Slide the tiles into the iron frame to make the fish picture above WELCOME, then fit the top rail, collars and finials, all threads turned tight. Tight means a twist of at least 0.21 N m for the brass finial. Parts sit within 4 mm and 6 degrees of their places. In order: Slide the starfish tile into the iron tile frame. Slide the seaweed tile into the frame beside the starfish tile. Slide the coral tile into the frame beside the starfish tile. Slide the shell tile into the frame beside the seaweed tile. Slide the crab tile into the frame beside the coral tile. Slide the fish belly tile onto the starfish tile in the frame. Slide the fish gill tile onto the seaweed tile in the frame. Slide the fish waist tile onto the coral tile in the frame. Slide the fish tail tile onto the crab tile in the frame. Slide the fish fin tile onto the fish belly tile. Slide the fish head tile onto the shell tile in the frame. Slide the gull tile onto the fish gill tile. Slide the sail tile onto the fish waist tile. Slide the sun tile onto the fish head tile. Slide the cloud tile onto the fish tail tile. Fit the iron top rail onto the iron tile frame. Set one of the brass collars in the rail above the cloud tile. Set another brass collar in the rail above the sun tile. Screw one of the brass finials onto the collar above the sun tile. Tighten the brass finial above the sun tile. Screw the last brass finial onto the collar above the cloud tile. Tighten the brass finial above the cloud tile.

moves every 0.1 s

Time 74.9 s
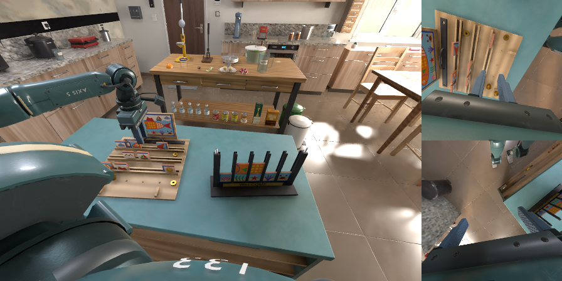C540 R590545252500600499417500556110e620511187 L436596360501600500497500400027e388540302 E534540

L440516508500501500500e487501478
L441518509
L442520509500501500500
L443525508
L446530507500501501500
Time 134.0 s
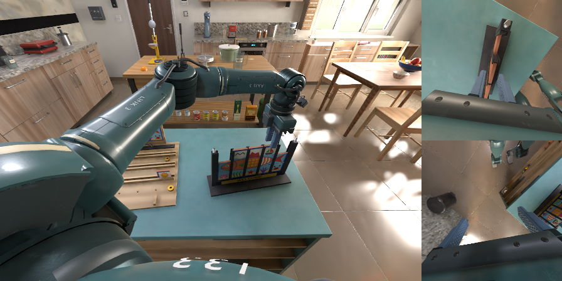C540 R590545252500600499417500556110e620511187 L551596358500600501518501402027e480536335 E534540

L463466499500501500500
L444474500500502500500
L435483499e435489507
L433492498499501500500e433492501
L431498498499502500500
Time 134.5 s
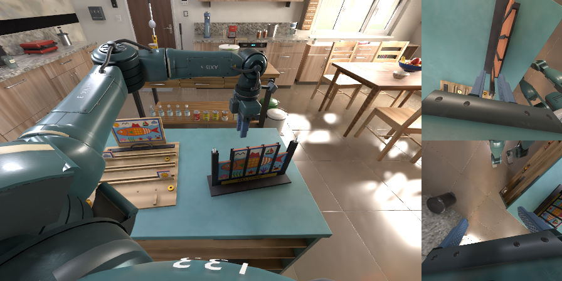C540 R590545252500600499417500556110e620511187 L521586357501600501516501401027e451528339 E534540

L431503498
L431507499
L432510499500501501500
L433514498500502501500
L435519498
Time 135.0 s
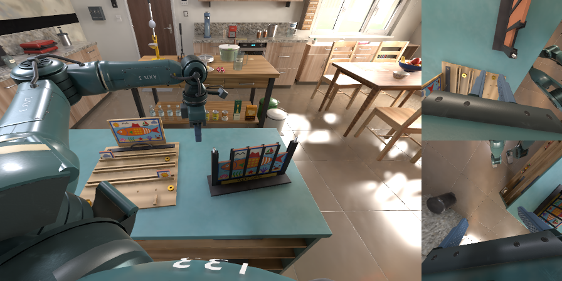C540 R590545252500600499417500556110e620511187 L485591356501600501513501401027e417533330 E534540

L437525499499501501500
L440532499499501501500
L445538499
L453545499500501500500
L463552499
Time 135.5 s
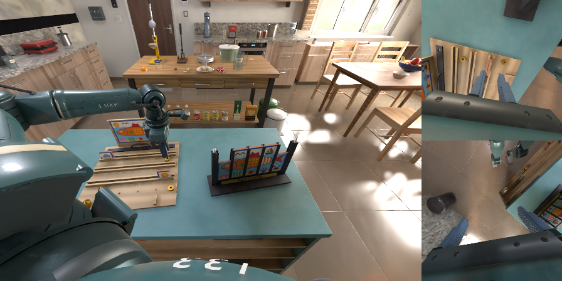C540 R590545252500600499417500556110e621511187 L456611355501600500511500401027e397541314 E534540

L474551500500501501500
L486543501
L495529500
L499513500
hold
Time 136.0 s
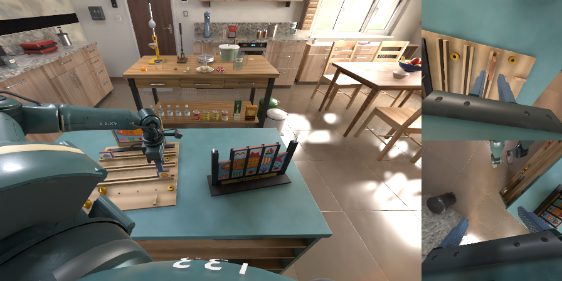C540 R590545252500600499417500556110e620511187 L451627355500600500511500401027e396543313 E534540

hold
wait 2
L500508500500500499500
L500517499
L500521499
L501519500500500500473
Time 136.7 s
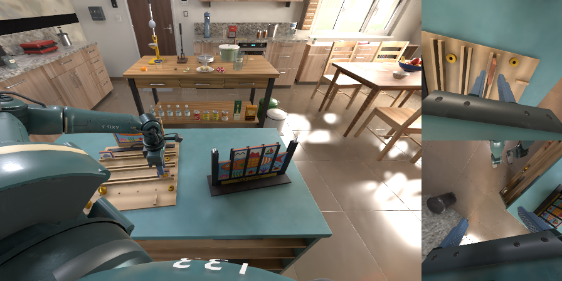C540 R590545252500600499417501556110e620511187 L451632355501600500511500401027e397544314 E534540

L500511500
hold
hold
hold
hold
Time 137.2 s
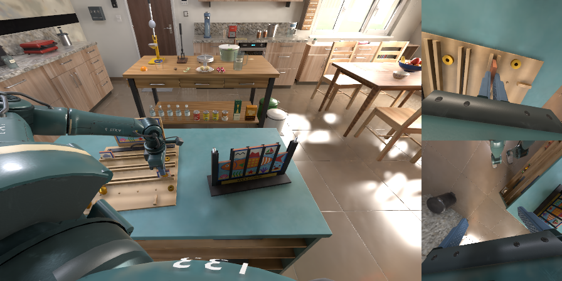C540 R590545252500600499417500556110e620511187 L451635355501600500511500401007e398544315 E534540

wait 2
L500498500
L500490500
L500479500
L500467500
L500457500
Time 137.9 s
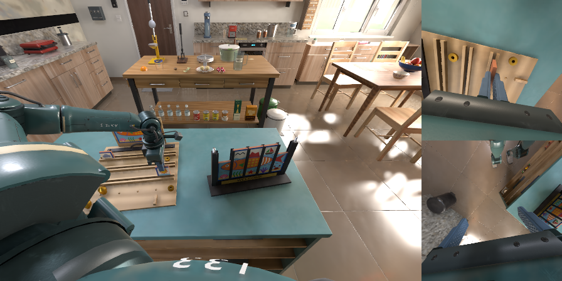C540 R590545252500600499417501556110e620511187 L451627355501600500511500401007e395543312 E534540

L502448499
L505442499
L509440499500499500500
L515441498
L523444497
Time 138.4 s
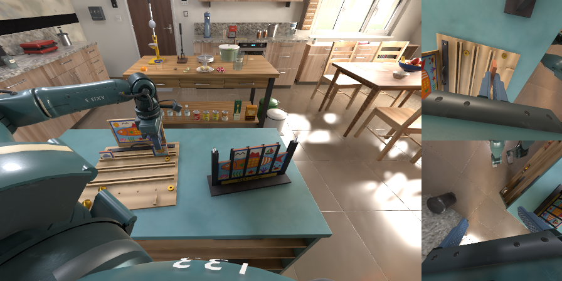C540 R590545252500600499417501556110e620511187 L454600355501600501512500401007e393541310 E534540

Re500500500 L531448497499499501500e519487522
L540455497500498500500
L547459497500498500500
L553471495
L558480495500498500500
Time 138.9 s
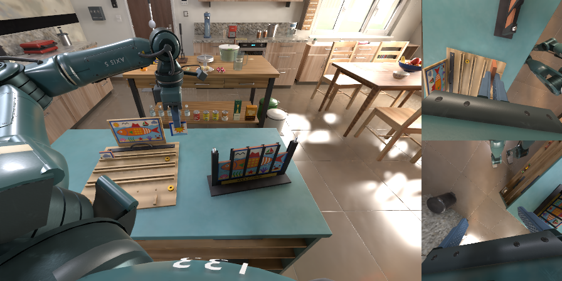C540 R590545252500600499417501556110e620511187 L477574353500600500514500401007e408532324 E534540

L560493495
L560504496500498500500e549486523
L556517496500498500500
L548526496501498499500
L532531497
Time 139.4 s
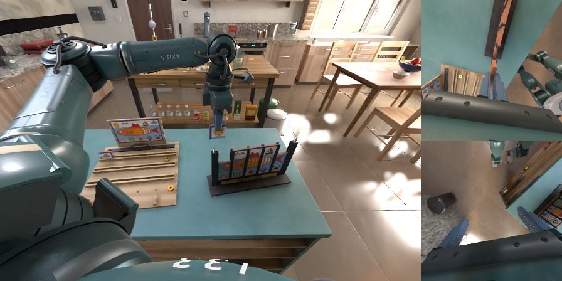C540 R590545252500600499417501556110e620511187 L506578350499600500518500402007e433527336 E534540

L517528500
L505517501
L501506500500500500500
hold
hold
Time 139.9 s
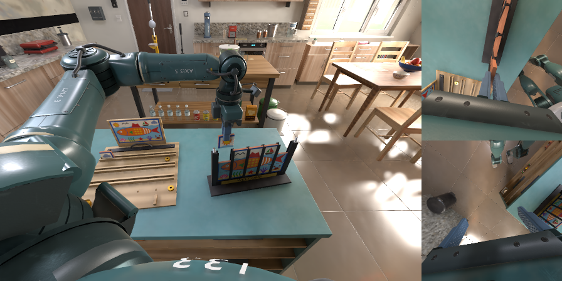C540 R590545252500600499417501556110e620511187 L511586350500600500518500402007e437530337 E534540

L499503499
L499507499
L499509499
L499509499
L500510499
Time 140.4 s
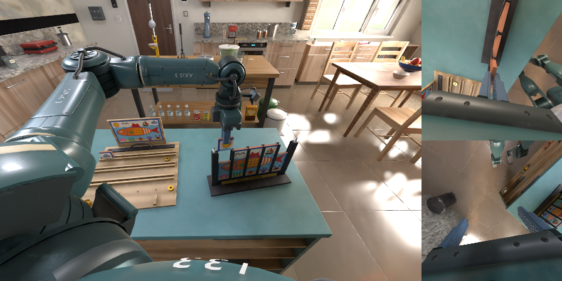C540 R590545252500600499417500556110e620511187 L511589349500600500518500402007e436531337 E534540

L500512500
L500518500
L500523500
L500525500
L500523500e503506501
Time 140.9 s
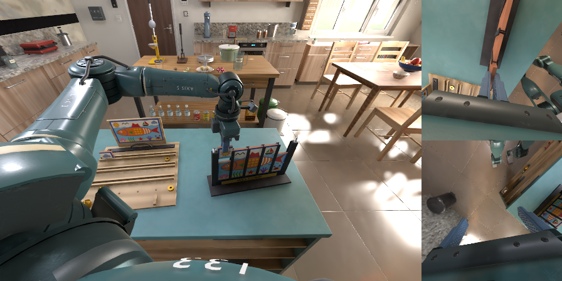C540 R590545252500600499417500556110e620511187 L511599349500600500518500402007e437535338 E534540

L500515501e500501500
hold
hold
hold
L500500500500500500520
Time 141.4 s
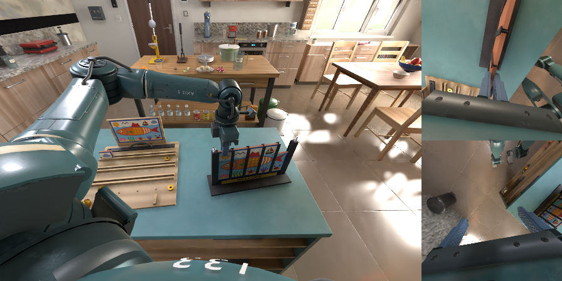C540 R590545252500600499417500556110e620511187 L511602349500600500518500402007e437535338 E534540

hold
hold
hold
L500498500
L499485500
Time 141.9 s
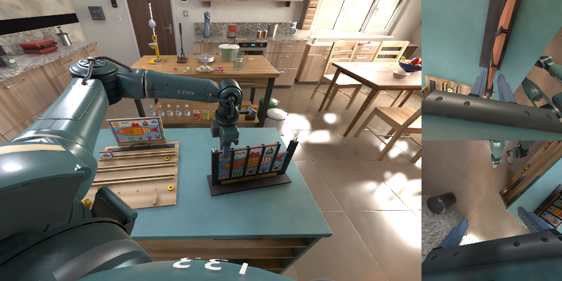C540 R590545252500600499417500556110e620511187 L511602349500600500518500402027e437535338 E534540

L495470501
L477466506
L457471511
L445480514500501500500
L441488515
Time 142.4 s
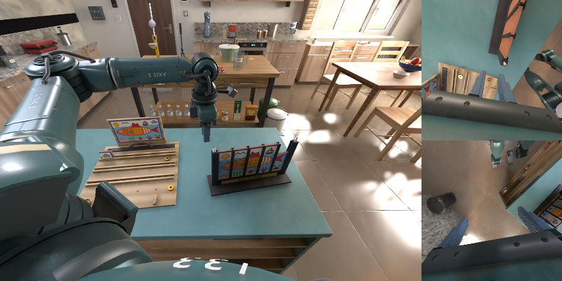C540 R590545252500600499417500556110e621511187 L492587354500600500517500401027e423532332 E534540

L440493515499501500500
L439495515499501500500
L438498515500501501500
L438501515500501501500
L440503515
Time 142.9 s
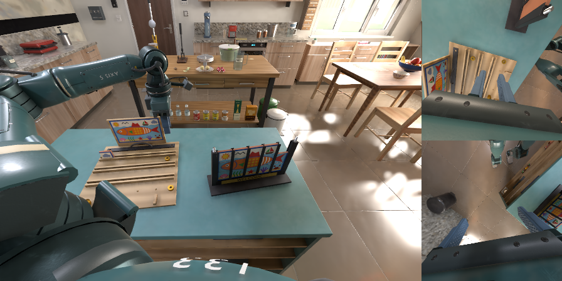C540 R590545252500600499417500556110e620511187 L459586362501600500515500401027e401537318 E534540

L439504516500501500500
L440506516
L440508515500501501500
L440510515500501501500
L440512515500501500500
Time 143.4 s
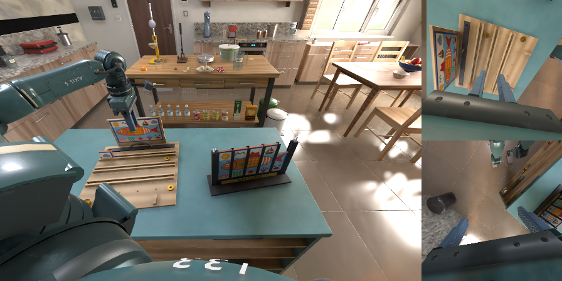C540 R590545252500600499417500556110e620511187 L430589370501600500514500401027e391541306 E534540

L441515515500501500500
L442518515
L444522515500501500500
L446526514500502500500
L449532513
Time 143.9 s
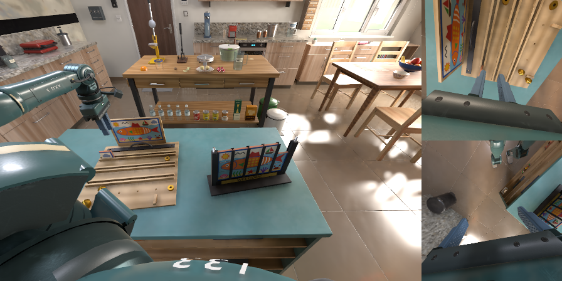C540 R590545252500600499417500556110e620511187 L396601378502600499512499401027e389542303 E534540

L454537513
L462544511501501500500
L471548509
L482543506e517504522
L492533504e515504518
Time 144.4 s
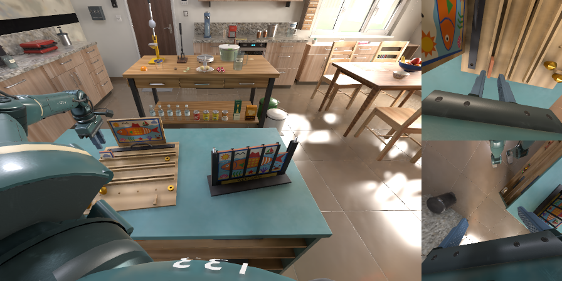C540 R590545252500600499417500556110e620511187 L380624382501600499511499401027e396544313 E534540

L498518502e508501510
L500507501
hold
hold
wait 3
L501500500
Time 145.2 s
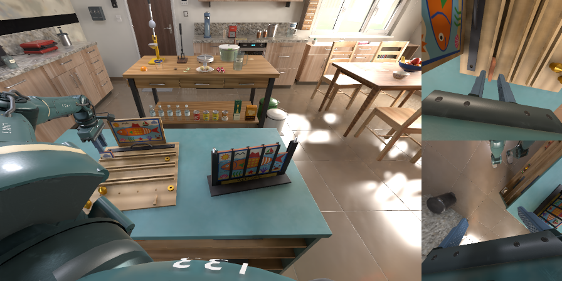C540 R590545252500600499417500556110e620511187 L379627383501600500511500401027e399544316 E534540

hold
hold
hold
L499508499500500501500
L498517499500500502500
L499520500
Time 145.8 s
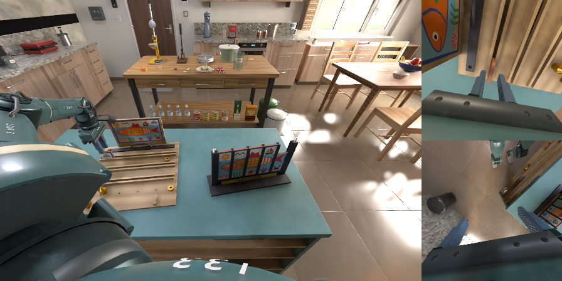C540 R590545252500600499417500556110e620511187 L379631382500600500511500401027e400545317 E534540

L500517500500500501473
L500510500
hold
hold
hold
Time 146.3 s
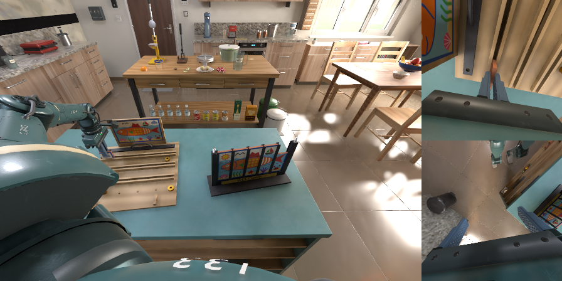C540 R590545252500600499417500556110e620511187 L379635382499600500511500401008e402547319 E534540

hold
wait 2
L500498500
L499489500
L500477500
L502463499
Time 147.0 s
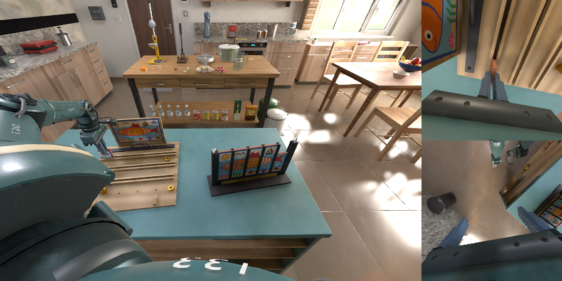C540 R590545252500600499417501556110e620511187 L379632382499600500511500401007e399545316 E534540

L507453498
L524453496
L543459494500499500500
L556467493
L561474493
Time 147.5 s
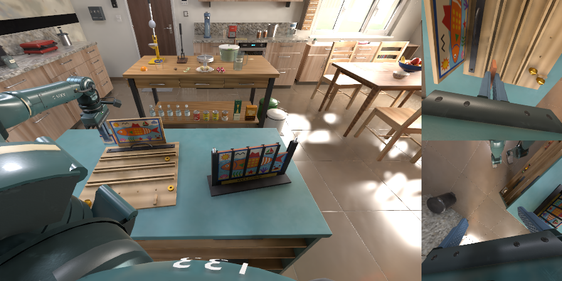C540 R590545252500600499417501556110e620511187 L395608380499600501512501401007e390543306 E534540

L564479492499499500500
L565482492
L566484492
L566486492500499499500
L566487492
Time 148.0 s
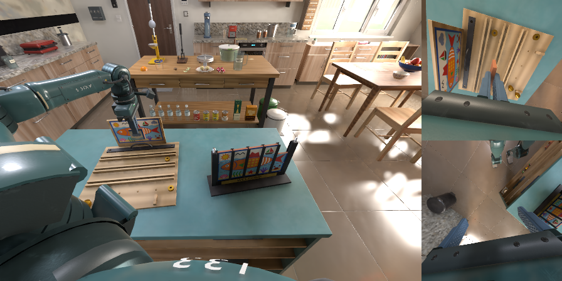C540 R590545252500600499417501556110e620511187 L430599376499600500513501401007e394541310 E534540

L566487492
L565488492
L566489492e528490525
L566490492500499499500
L566490492
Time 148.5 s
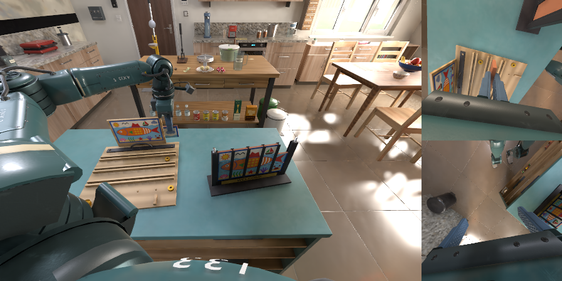C540 R590545252500600499417501556110e620511187 L465592372499600501514501401007e407537324 E534540

L566491491500499500500
L566491492500499500500
L567492492e548489521
L567492492
L566492492500499499500
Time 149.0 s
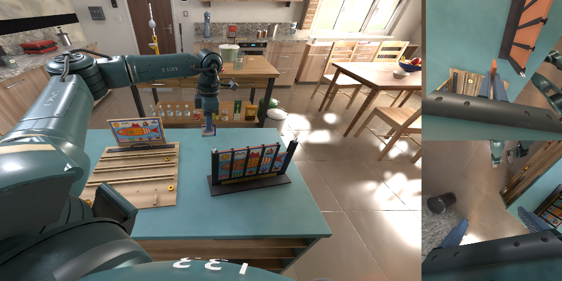C540 R590545252500600499417501556110e620511187 L501588367499600500515500401007e433532336 E534540

L566493491
L566494491
L566495491
L566496491500499500500
L566497492
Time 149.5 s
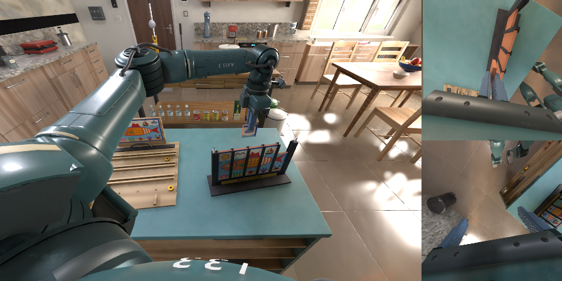C540 R590545252500600499417501556110e620511187 L536585363499600500517500401007e466530338 E534540

L565499492
L562501492500499499500
L551504493
L536507496
L518505499
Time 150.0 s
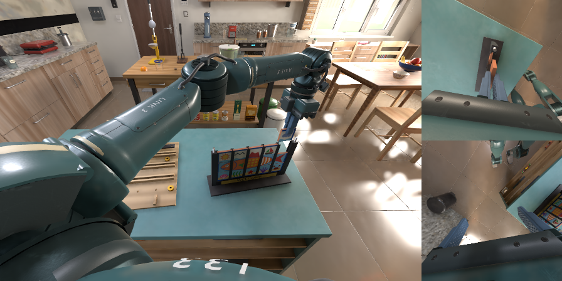C540 R590545252500600499417501556110e620511187 L565586359499600499518499402007e498533327 E534540

hold
hold
hold
L500500500
hold
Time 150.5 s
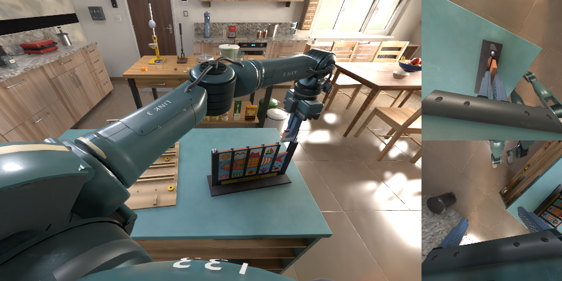C540 R590545252500600499417500556110e620511187 L566586359500600500518500402007e499533325 E534540

L500501502
L500504504501500501500
L501507504
L501509503
L500514502
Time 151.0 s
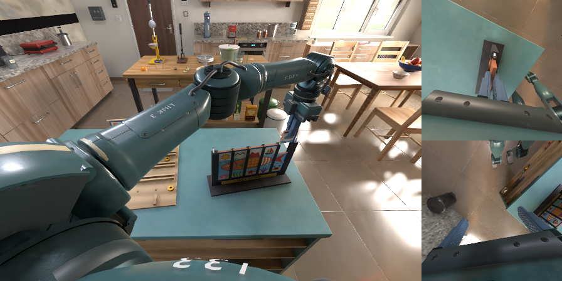C540 R590545252500600499417500556110e620511187 L567589360499600501518501402007e501535324 E534540

L499520501
L500526500
L500528500
L500522500
L500510500
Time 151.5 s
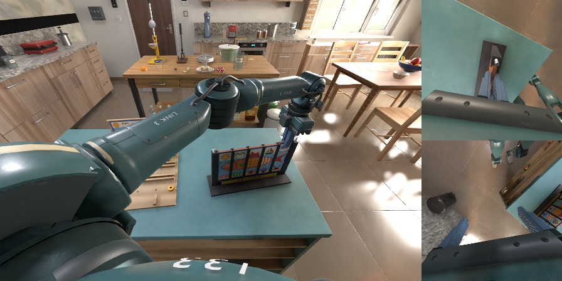C540 R590545252500600499417500556110e620511187 L567601361499600501518501402007e501541324 E534540

hold
L499500500
hold
hold
L500500500500500500520
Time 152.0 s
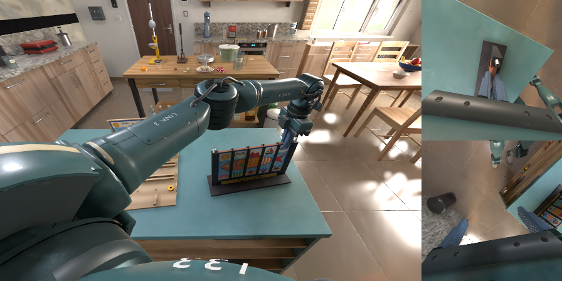C540 R590545252500600499417500556110e620511187 L566602361499600501518501402007e501542325 E534540

hold
hold
hold
hold
hold
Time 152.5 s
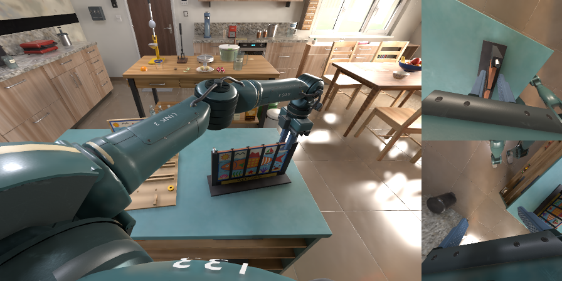C540 R590545252500600499417500556110e620511187 L566602361499600501518501402027e501542325 E534540

L499491500500500500495
L497476501501500500500
L486473505503500500500
L469483510506501501500
L455494514508501501500e446483526
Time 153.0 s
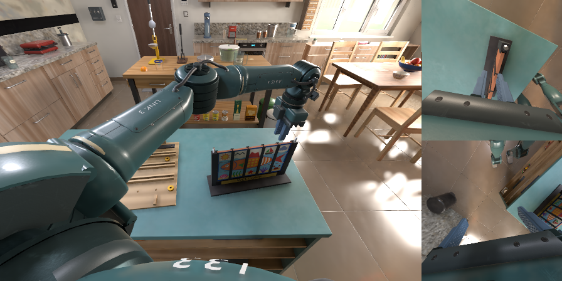C540 R590545252500600499417500556110e620511187 L560594363498600506517506402022e491536331 E534540

L447500515508501501500e441486523
L440503516508501501500
L437505517508501501500
L436507517508501501500
L436508517507501501500
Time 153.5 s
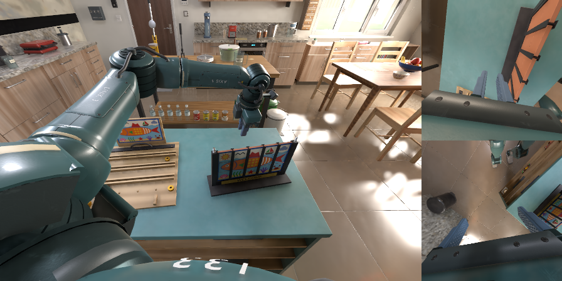C540 R590545252500600499417500556110e620511187 L525596372497597522515523404022e458531339 E534540

L436509517507501502500
L437509517507501502500
L437510517507501502500
L436512517507501501500e447505485
L436513517507501501500
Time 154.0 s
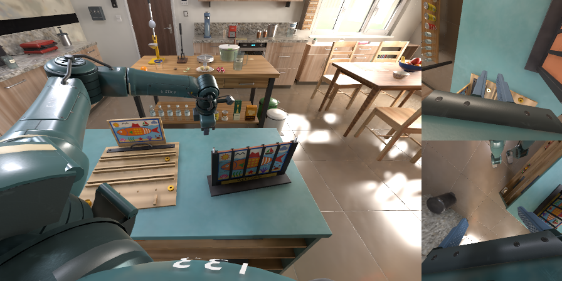C540 R590545252500600499417500556110e620511187 L491602381496594535513535407022e428534335 E534540

L437514517507501502500
L436515517507501502500
L437516517508501501500
L437518516508501501500
L439520516507501502500
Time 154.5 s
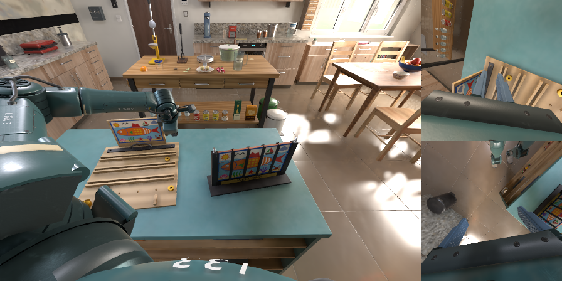C540 R590545252500600499417500556110e621511187 L457610390495588548510548413022e404540321 E534540

L440522517507501502500
L443527516508501502500
L447531514508500501500
L460532510506500501500
L476529507
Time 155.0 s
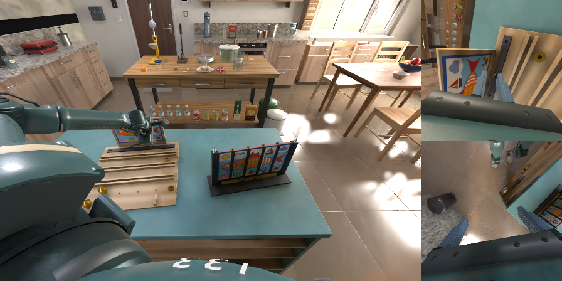C540 R590545252500600499417500556110e621511187 L432624397494582558508558419022e396543313 E534540

L490519503
L498507501501500500500
hold
hold
L488501499
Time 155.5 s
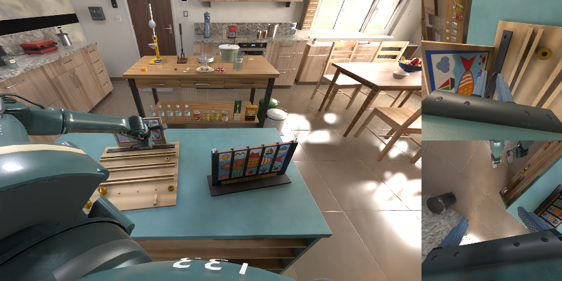C540 R590545252500600499417500556110e620511187 L429629397494581559508559420022e396544314 E534540

L477502499
L471503500
L471504501
L473509504
L477513507
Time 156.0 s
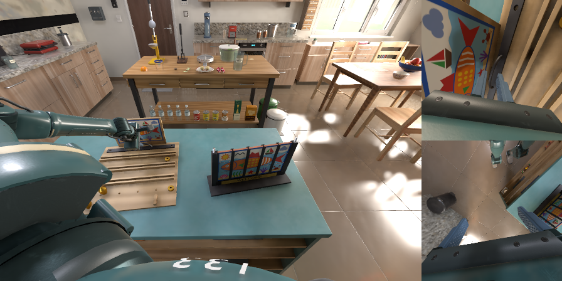C540 R590545252500600499417500556110e620511187 L415632398494581559508559420022e393544310 E534540

L486514509
L494513509500500501500
L499511508
L500509507
L499505504
